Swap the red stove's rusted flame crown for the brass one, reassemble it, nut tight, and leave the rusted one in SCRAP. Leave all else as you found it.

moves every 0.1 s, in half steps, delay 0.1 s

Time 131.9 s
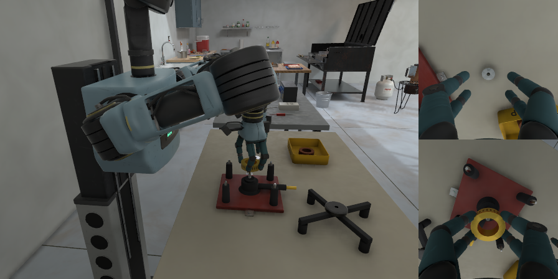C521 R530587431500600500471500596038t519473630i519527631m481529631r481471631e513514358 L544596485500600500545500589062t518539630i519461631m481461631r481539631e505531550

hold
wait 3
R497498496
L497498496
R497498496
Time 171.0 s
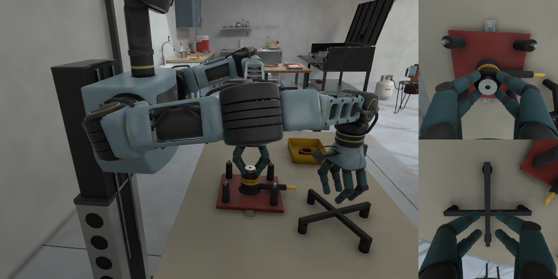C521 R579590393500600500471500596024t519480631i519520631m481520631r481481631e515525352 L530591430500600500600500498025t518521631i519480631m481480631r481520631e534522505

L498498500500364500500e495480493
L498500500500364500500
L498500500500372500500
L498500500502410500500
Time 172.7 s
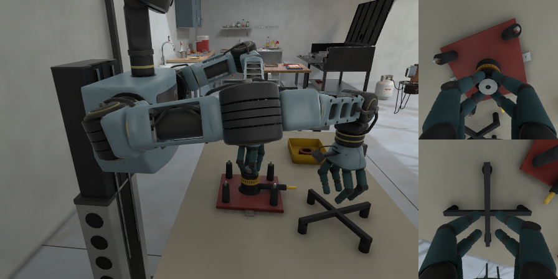C521 R579590393500600500471500596024t519480631i519520631m481520631r481481631e515525352 L530591430500600500552501586009t519513631i519487631m481489630r481512630e533518505

L498498500500632498500t500493497i500511495m500509496r500491496
L498498500500636498500t500492497i500513494m500511495r500489495e504514501
L498498502500636500500t499492496i500515493m500512494r500488494
L498498502500636500500t499491496i500517492m500513494r500486494
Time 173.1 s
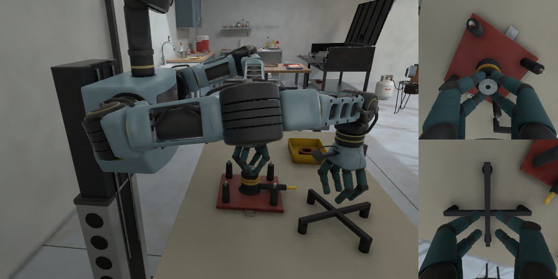C521 R579590393500600500471500596024t519480631i519520631m481520631r481481631e515525352 L530591430500600500596500528007t519511630i519488630m481491629r481510629e534521505

L498498502500636500500i500516492m500514493r500486493
L498498502498638500500t499490496i500517492m500515493r500486493
L498498502498638500500
L498498502498636500500e502512500
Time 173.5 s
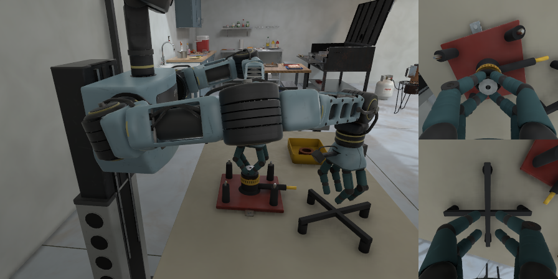C521 R579590393500600500471500596024t519480631i519520631m481520631r481481631e515525352 L529591430500600500586500449006t519511630i519489630m481492629r481509629e534524506

L500498502500636500500
L500498502500636500500
L500498500498636500500
L500498500498636500500
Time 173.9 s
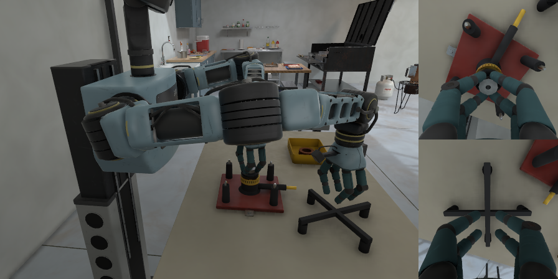C521 R579590393500600500471500596024t519480631i519520631m481520631r481481631e515525352 L529592430500600501522501402005t519510629i519489630m481493629r481509629e535526506

L500498500498636500500
L500498500498638500500e500506502
L500498500498638500500
L500498500500636500500
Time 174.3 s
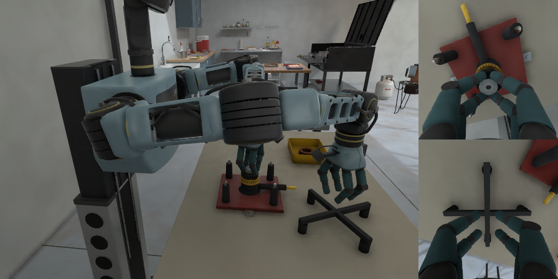C521 R579590393500600500471500596024t519480631i519520631m481520631r481481631e515525352 L529592430500600500444500417005t519510630i519489630m481493629r481509629e535529506

L500498498500636500500
L498498498500636502500
L498498498500636502500
L498498498500636502500
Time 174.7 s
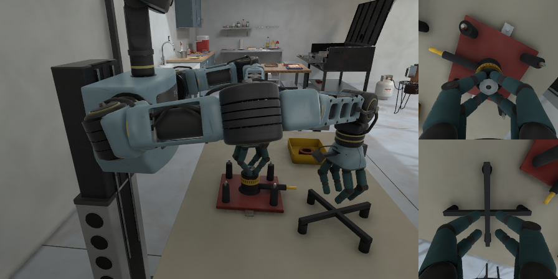C521 R579590393500600500471500596024t519480631i519520631m481520631r481481631e515525352 L530592430500600500401500484004t520510630i519489630m481493629r481509629e535530506

L498498498500638500500e500504502
L496498499500638500500
L496498501500638500500
L496498501500636502500
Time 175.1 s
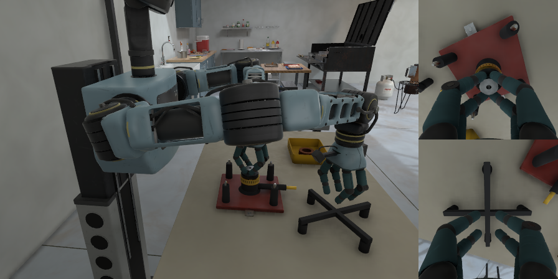C521 R579590393500600500471500596024t519480631i519520631m481520631r481481631e515526352 L530592430500600500421500562004t520510629i519489630m481494629r481508629e535532506

L496498501500628502500
L496498501500592500500
hold
hold
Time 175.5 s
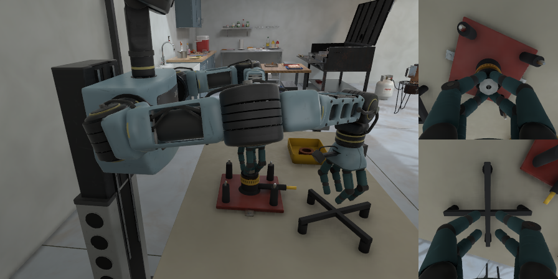C521 R579590393500600500471500596024t519480631i519520631m481520631r481481631e515526352 L530592430500600500484500599004t520510629i519489630m481494629r481508629e536533507

hold
hold
Lm500512494r500487494
Lt499496498i500510496m500506497r500492497
Lt499504500i500499499m500495500r500503500
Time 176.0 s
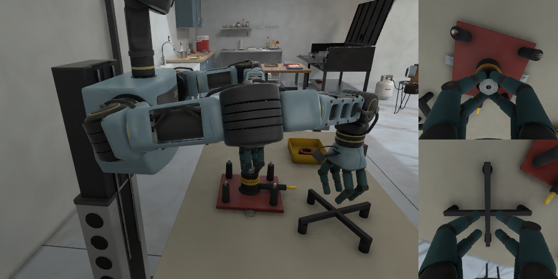C521 R579590393500600500471500596024t519480631i519520631m481520631r481481631e515526352 L530592430500600500491500600004t520510629i519489630m481494629r481508629e536534507

L496498503500492500500t499510501i500491501m500487502r500511502
L496498501500456500500t499510501i500490501m500487502r500512502
L496498501502412500500t499508502i500491502m500487502r500511502e500488500
L498500500502380500500t500503501i500496501m500494501
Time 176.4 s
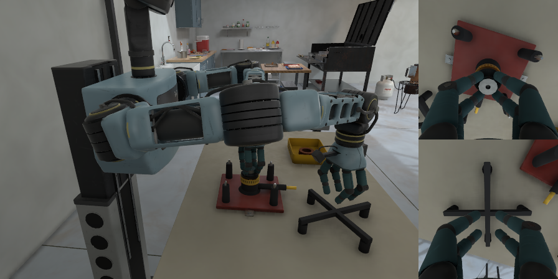C521 R579590393500600500471500596024t519480631i519520631m481520631r481481631e515526352 L530591430500600500484500599019t519518630i519483630m481484630r481516630e536534507

L500500500502370500500r500502500
L500500500500368500500t500499500m500501500r500499500
L498498500500366498500
L498498500500366498500i500501500
